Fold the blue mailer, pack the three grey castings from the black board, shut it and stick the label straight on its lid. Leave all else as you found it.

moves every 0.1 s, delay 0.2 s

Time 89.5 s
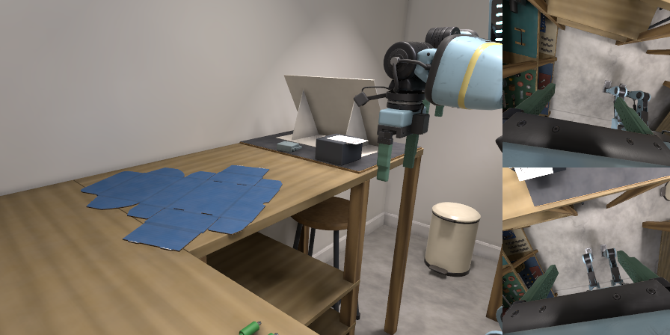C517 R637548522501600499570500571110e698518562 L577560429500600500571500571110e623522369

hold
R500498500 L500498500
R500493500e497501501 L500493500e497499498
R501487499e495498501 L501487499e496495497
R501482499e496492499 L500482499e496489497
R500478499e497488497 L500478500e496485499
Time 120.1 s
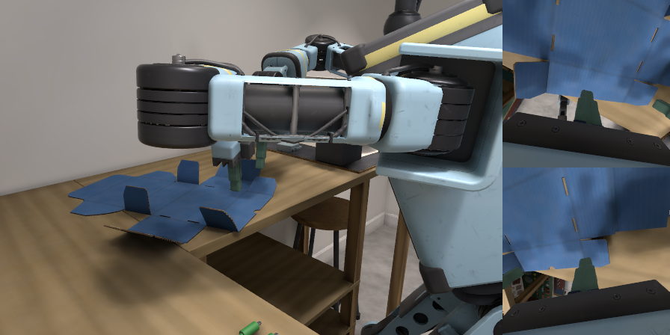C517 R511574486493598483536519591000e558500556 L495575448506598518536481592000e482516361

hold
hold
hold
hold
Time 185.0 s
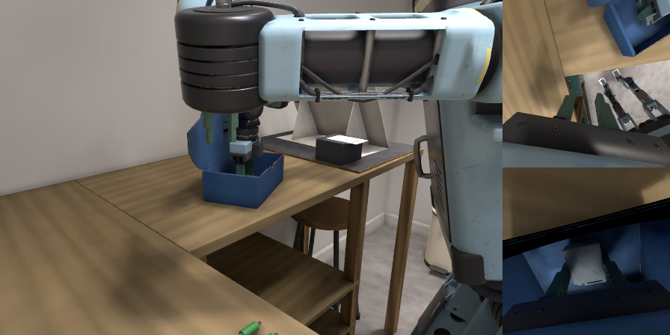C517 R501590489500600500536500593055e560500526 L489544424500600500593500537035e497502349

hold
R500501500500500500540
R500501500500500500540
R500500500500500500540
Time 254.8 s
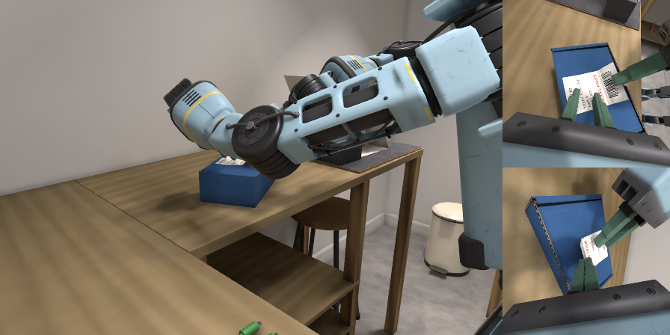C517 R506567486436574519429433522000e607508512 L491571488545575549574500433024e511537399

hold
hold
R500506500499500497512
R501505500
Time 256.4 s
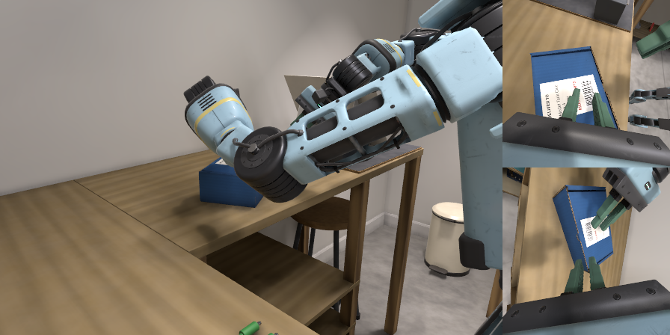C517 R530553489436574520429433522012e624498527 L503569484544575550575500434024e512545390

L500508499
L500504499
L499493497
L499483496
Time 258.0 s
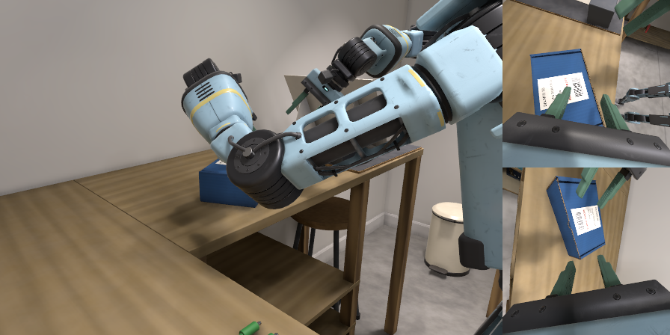C517 R534545495436574520429433521049e630493530 L503557474544574550575501434063e509543383

R503496503 L499489482
hold
R500500500
hold
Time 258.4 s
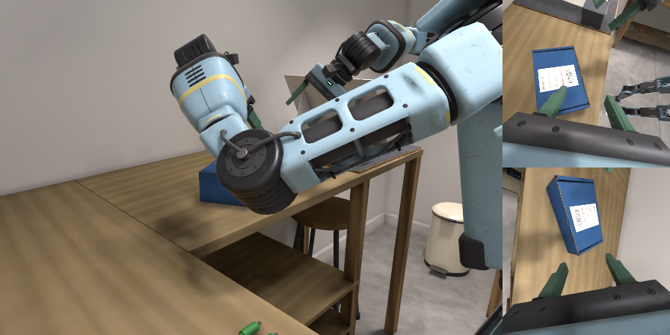C517 R536542497436574520429433522070e633491531 L502547462544574550575501434070e507541373

hold
hold
hold
R501500500
hold
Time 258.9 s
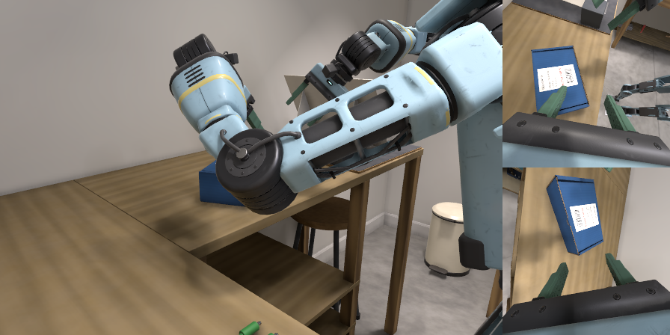C517 R536541497436574520429433522070e633491531 L502547462545574550575500433070e507541373

hold
hold
hold
hold
hold
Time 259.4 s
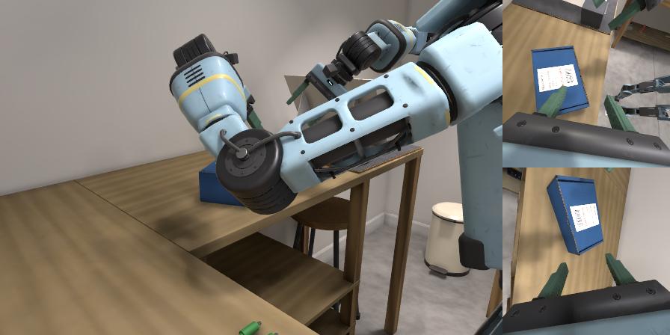C517 R536541497436574520429433521070e633491531 L502547462545574550575500433070e507541373

hold
hold
hold
hold
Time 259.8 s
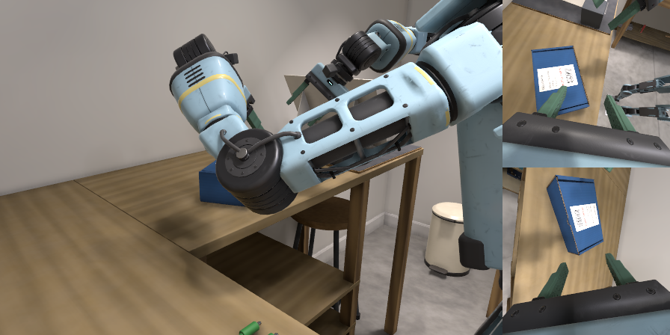C517 R536541497436574520429433522070e633491531 L502547462545574550575500433070e507541373

done
